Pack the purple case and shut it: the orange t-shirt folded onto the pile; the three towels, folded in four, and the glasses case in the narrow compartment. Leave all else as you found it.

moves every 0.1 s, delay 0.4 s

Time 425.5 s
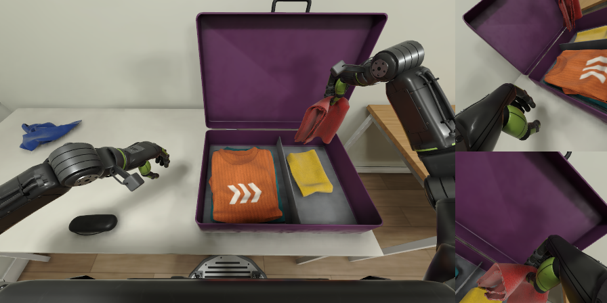C552 R588590379500599513499487599003t505527623i521544623m503548626r487549623l472549609e614578285 L450612322505599510457511410026t515474624i521433625m504433625r488432622l473430609e375581253 E500552

R500523503
R500518501
R500512500
R500505499
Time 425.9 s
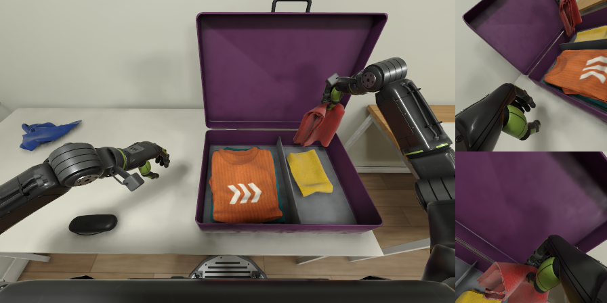C552 R591601384500599514499486599003t505527623i521544623m503548626r487549623l472549609e613581285 L450612322505599509457511410026t515474624i521433625m504433625r488432622l473430609e375581253 E500552

hold
hold
hold
R500499499
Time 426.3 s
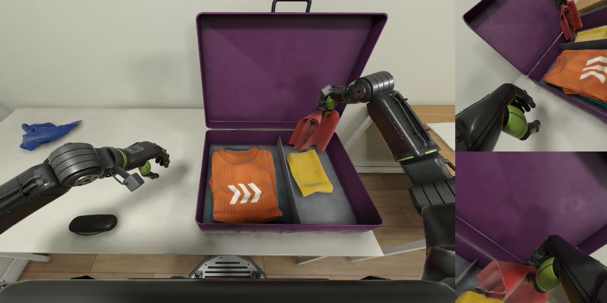C552 R591608385500599514499486599003t505527623i521544623m503548626r487549623l472549609e612584284 L450612322505599509457511410026t515474624i521433625m504433625r488432622l473430609e375581253 E500552

hold
R499499499
hold
hold
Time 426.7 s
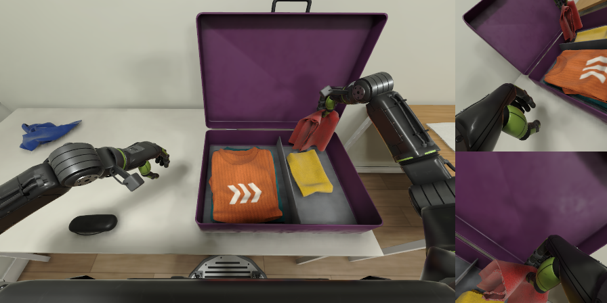C552 R591609385500599514499486599003t505527623i521544623m503548626r487549623l472549609e612584284 L450612322505599509457511410026t515474624i521433625m504433625r488432622l473430609e375581253 E500552

R500499498
hold
hold
hold
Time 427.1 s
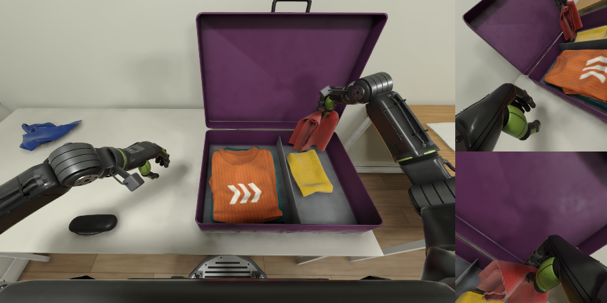C552 R591609385500599514499486599003t505527623i521544623m503548626r487549623l472549609e612584284 L450612322505599509457511410026t515474624i521433625m504433625r488432622l473430609e375581253 E500552

hold
hold
hold
hold
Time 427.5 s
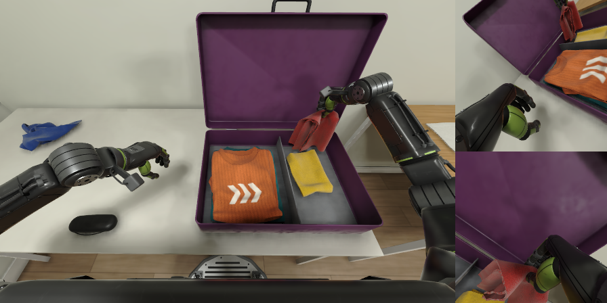C552 R591609385500599514499486599003t505527623i521544623m503548626r487549623l472549609e612585284 L450612322505599509457511410026t515474624i521433625m504433625r488432622l473430609e375581253 E500552

hold
hold
hold
R499501496
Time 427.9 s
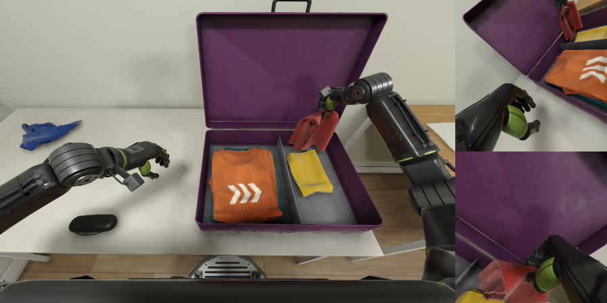C552 R591609385500599514499486599003t505527623i521544623m503548626r487549623l472549609e612585284 L450612322505599509457511410026t515474624i521433625m504433625r488432622l473430609e375581253 E500552

R499504492
R499508488
R499509486
R500511484
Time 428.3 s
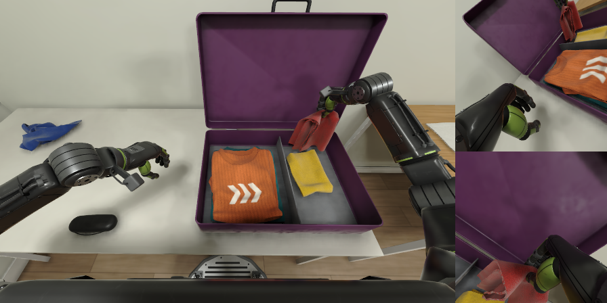C552 R591609385500599514499486599003t505527623i521544623m503548626r487549623l472549609e612585284 L450612322505599509457511410026t515474624i521433625m504433625r488432622l473430609e375581253 E500552

R501511482e510501484
R500512481
R500512481
R500513482
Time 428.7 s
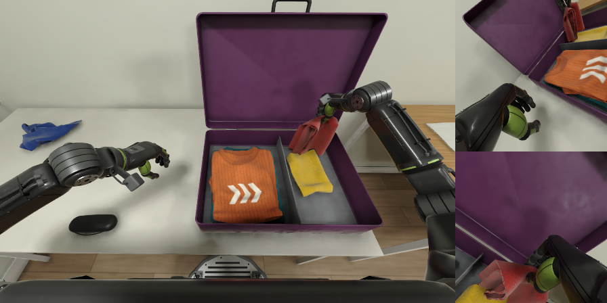C552 R590612381500599514500486599003t505527623i521544623m503548626r487549623l472549609e614586280 L450612322505599509457511410026t515474624i521433625m504433625r488432622l473430609e375581253 E500552

R501513483
R501514484501500500500
R500514484
R500514484501500500500
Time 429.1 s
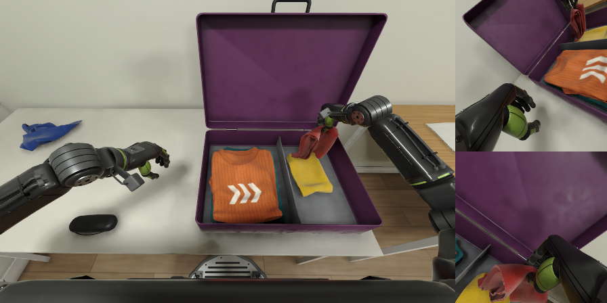C552 R590619373500599514499486599003t505528623i521544623m503548626r487549623l472549609e618587273 L450612322505599509457511410026t515474624i521433625m504433625r488432622l473430609e375581253 E500552

R500515483
R500515483501501500500
R500514484
R501514484
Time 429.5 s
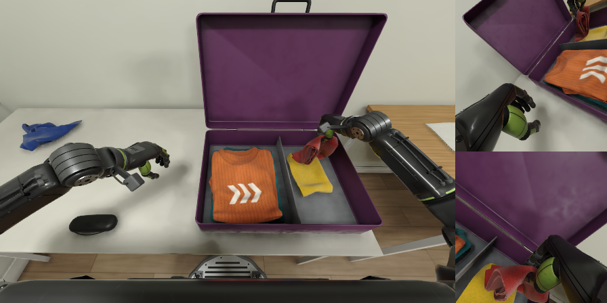C552 R591625366500599515499485599003t505528623i521544623m503548626r487549623l472549609e621588266 L450612322505599509457510410026t515474624i521433625m504433625r488432622l473430609e375582254 E500552

R500515484501500500500
R500515484
R500515483
R500514483501500500500
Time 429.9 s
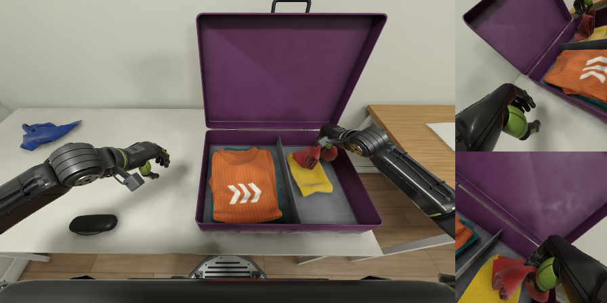C552 R591632359500599516500484599003t505528623i521544623m503548626r487549623l472549609e623589259 L450612322505599509457511410026t515474624i521433625m504433625r488432622l473430609e375582254 E500552

R500514484
R501515484501500500500
R501515483502500500500
R500514483
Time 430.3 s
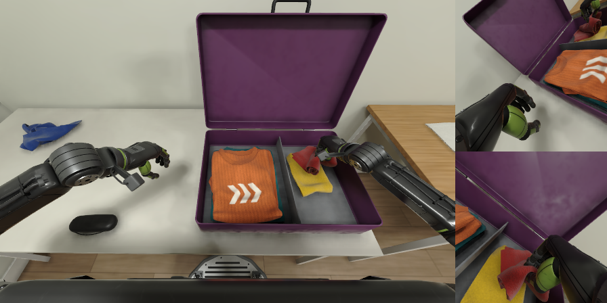C552 R591639353500598517500483598003t505528623i521544623m503549626r487549623l472549609e625589253 L450612322505599509457511410026t515474624i521433625m504433625r488432622l473430609e375582254 E500552

R500513483501500500500
R501514482501501500500
R501513482502501500500
R500512481
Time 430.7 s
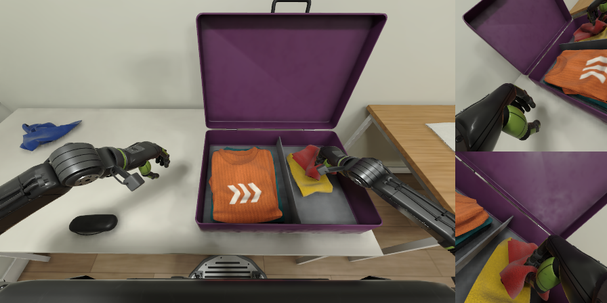C552 R591645346500598520499480598003t505528623i521544623m503549626r487549623l472549609e626589246 L450612322505599509457511410026t515474624i521433625m504433625r488432622l473430609e375582254 E500552

R501511481501500500500
R501508481501500500500
R500506482502500500500e501497485
R500504485
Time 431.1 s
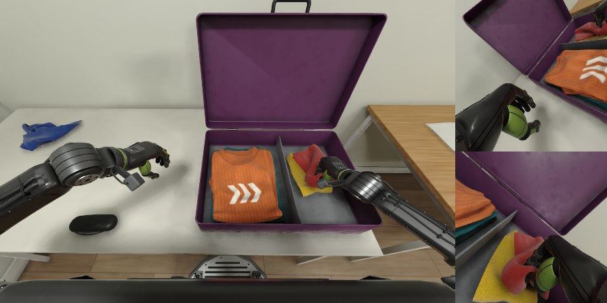C552 R591651339500598522500478598003t505528623i521544623m503549626r487549623l472549609e626589240 L450612323505599509457511410026t515474624i521433625m504433625r488432622l473430609e375582254 E500552

R501502489
R500500493
R500500497
hold
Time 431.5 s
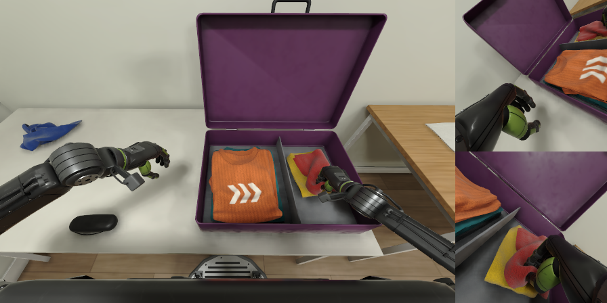C552 R592654331500597524500476597003t505528623i521544623m503549626r487550623l472549609e626589233 L450612323505599509457511410026t515474624i521433625m504433625r488432622l473430609e375582254 E500552

hold
hold
R500500498t513538485i497484491
R500500497t512529491i499494496m502496496r500504500l498506501
Rt510509499i500514502m500512500r500516500l498518501
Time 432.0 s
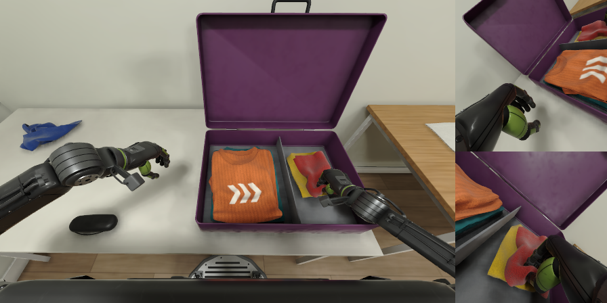C552 R592655329500597524500476597003t505528623i521544623m503549626r487550623l472549609e627588231 L450612323505599510457511410026t515474624i521433625m504433625r488432622l473430609e375582254 E500552

Rt509493502i500524502m501520500r500519500l500525500
Rt509488502i500523501m501516499r501519499l501518499
Rt506487501i499521499m501517499
Rt502495500i499515498m501513499r500505499l501504499
Rt500499500i499509499m501510500
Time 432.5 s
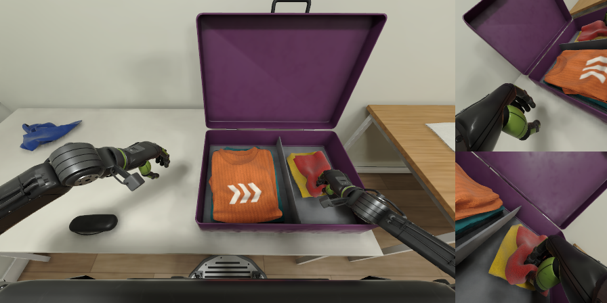C552 R592655329500597524500476597009t509531623i522553625m503557626r487559623l470561611e627588231 L450612323505599510457511410026t515474624i521433625m504433625r488432622l473430609e375582254 E500552

Rt499501500i500499501
Rt499507499i500498501m500501500r500499500l500499500
Rt500515497i500494500m499496500
Rt501523495i500490499m499493500
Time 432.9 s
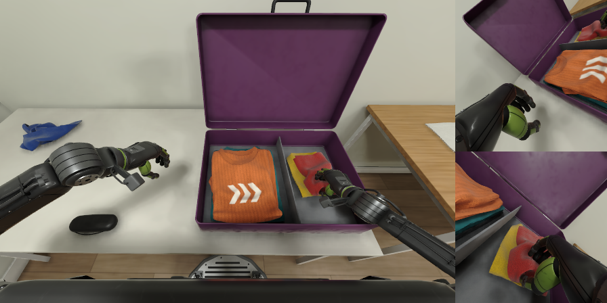C552 R592655329500597524500476597043t516519624i521578624m504577624r488574622l472575609e627588231 L450612323505599510457511410026t515474624i521433625m504433625r488432622l473430609e375582254 E500552

Rt502521494i500489499m500493500
Rt501511497i500493499m500494499r500498500l500498500
Rt500501501m500496500r500495500l500496500
Rt500497502i500499500l500496500
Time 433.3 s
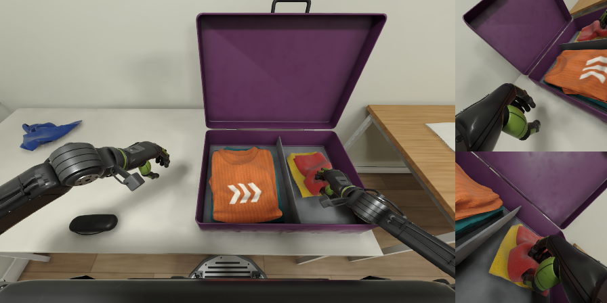C552 R592655329500597524500476597031t515530623i520575625m504577624r487573622l472575609e627588231 L450612323505599510457511410026t515474624i521433625m504433625r488432622l473430609e375582254 E500552

Rt500495502m500499500
Rt500496501i500500501m500499500r500497500l501497500
Rt499496501i500501500
Rt499496501
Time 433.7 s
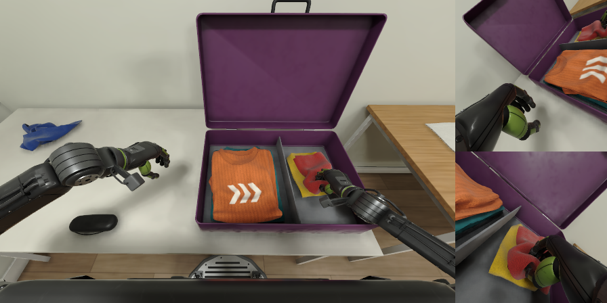C552 R592655329500597524500476597015t516540621i521569624m504571624r487570622l472572609e627588231 L450612323505599510457511410026t515474624i521433625m504433625r488432622l473430609e375582254 E500552

hold
R499497499t500497501m500500501
R500492497i500501501
R500487496
R499482496499500500500
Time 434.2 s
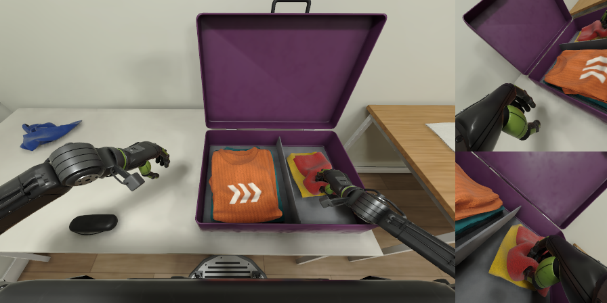C552 R592655329500597524500476597021t515534623i521570625m504570625r487566622l473568609e627588231 L450612323505599510457511410026t515474624i521433625m504433625r488432622l473430609e375582254 E500552

R499478498498500500500
R500475500497500500500l500499500
R500474502496500500500t500490501i500502500m500503500r500508500l500508500
R499473503496500500500
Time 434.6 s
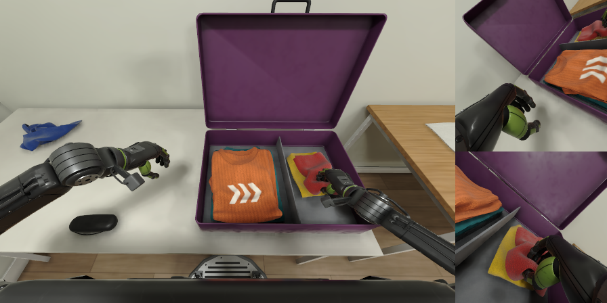C552 R592652328500597524500476597025t515531624i521571625m504571626r487566622l473568609e628585230 L450612323505599510457511410026t515474624i521433625m504433625r488432622l473430609e375582254 E500552

R499474505496500500500r500506500
R499475507496500500500
R500476508496500500500
R499479508497500500500
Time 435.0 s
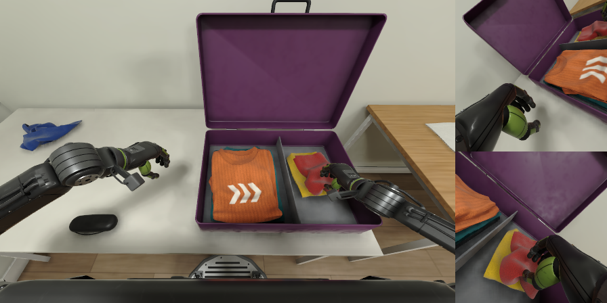C552 R592644328500598520500480598025t515530624i521571626m504570626r487566622l473568609e632575234 L450612323505599510457511410026t515474624i521433625m504433625r488432622l473430609e375582254 E500552

R499482508497500500500
R499487506
R499491504499499500500
hold
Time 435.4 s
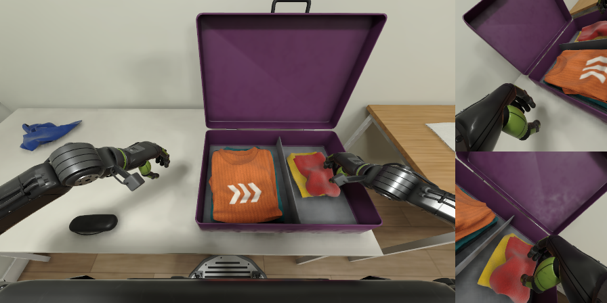C552 R592632331500599514500486599037t515521625i521573626m504573626r487574622l473576609e634566239 L450612323505599510457511410026t515474624i521433625m504433625r488432622l473430609e375582254 E500552

hold
hold
R498502497t500490500i500509500m500509500r500509500l500506500
R495506494
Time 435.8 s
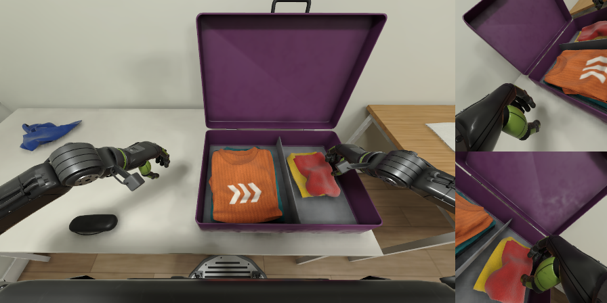C552 R591627334500599511500489599037t515521625i521573626m504573626r487574622l473576609e634567242 L450612323505599509457511410026t515474624i521433625m504433625r488432622l473430609e375582254 E500552

R492510492501500500500l500506500
R491513490502500500500l500504500
R491516489502500500500
R492518489502500500500
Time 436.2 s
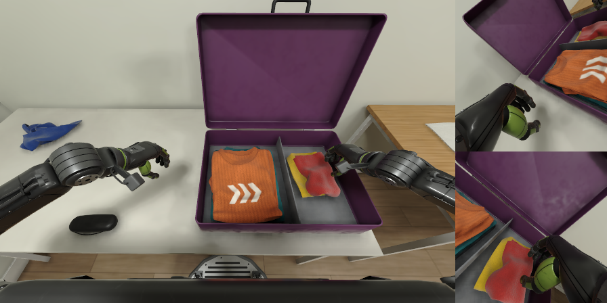C552 R591627333500599511499489599047t515516625i521578626m504578626r487578622l473580609e634567241 L450612323505599509457511410026t515474624i521433625m504433625r488432622l473430609e375582254 E500552

R493520490
R494519491
R495519491
R496517493
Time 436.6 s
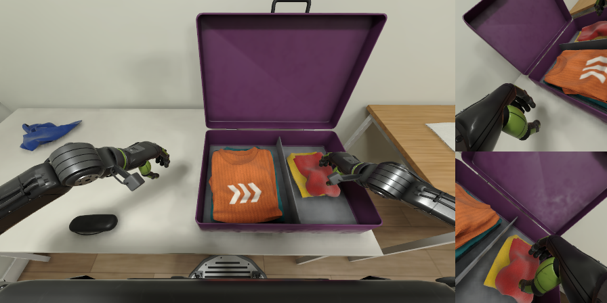C552 R587634329500599513500487599056t515511625i521582626m504582626r487583622l473585609e633571239 L450612323505599509457511410026t515474624i521433625m504433625r488432622l473430609e375582254 E500552

R498514495
R499509497
R499504498
hold
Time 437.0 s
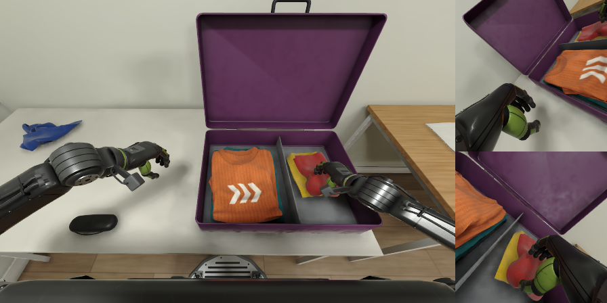C552 R585642325499599513499487599056t515511625i521582626m504582626r487583622l473585609e631578236 L450612323505599510457511410026t515474624i521433625m504433625r488432622l473430609e375582254 E500552

hold
R500499499
hold
hold
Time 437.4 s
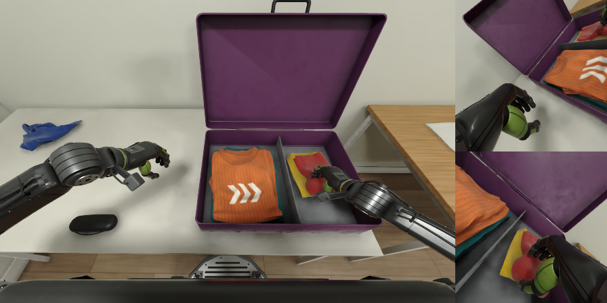C552 R585646324499599513499487599056t515511625i521582626m504582626r487583622l473585609e630582235 L450612323505599510457511410026t515474624i521433625m504433625r488432622l473430609e375582254 E500552

R500501499
R500504499
R500507500
R501509500
R501511499
R501511499
R501510500
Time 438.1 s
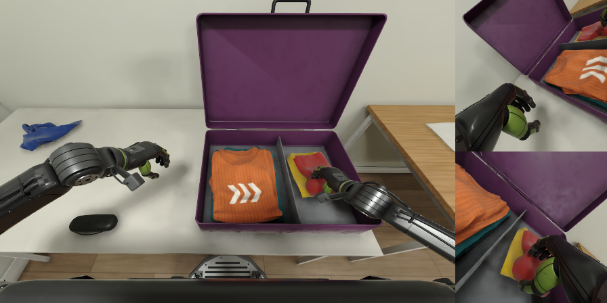C552 R585647324499599513499487599056t515511625i521582626m504582626r487583622l473585609e630582234 L450612323505599510457511410026t515474624i521433625m504433625r488432622l473430609e375582254 E500552

R501509500
R500507499
R500505499
hold
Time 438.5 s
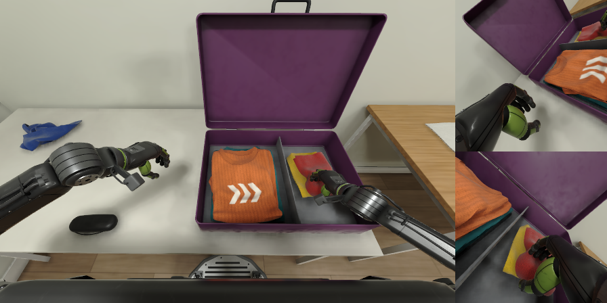C552 R585652324499599513499487599056t515511625i521582626m504582626r487583622l473585609e628586234 L450612323505599510457511410026t515474624i521433625m504433625r488432622l473430609e375582254 E500552

hold
hold
Rt500505500i500495500m500495500r500495500l500495500
hold
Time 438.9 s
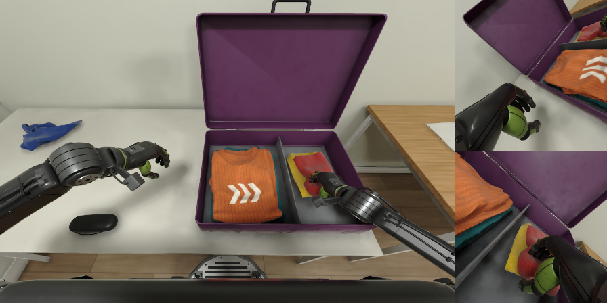C552 R585655324499599514499486599056t515511625i521582626m504582626r487583622l473585609e627588233 L450612323505599510457511410026t515474624i521433625m504433625r488432622l473430609e375582254 E500552

Rt500505500i500495500m500495500r500495500l500495500
Rt500505500i500494500m500494500r500495500l500495500
Ri500494500m500494500r500495500l500495500
Rt500505500i500494500m500494500r500495500l500495500
Rt500505500i500494500m500494500r500495500l500495500
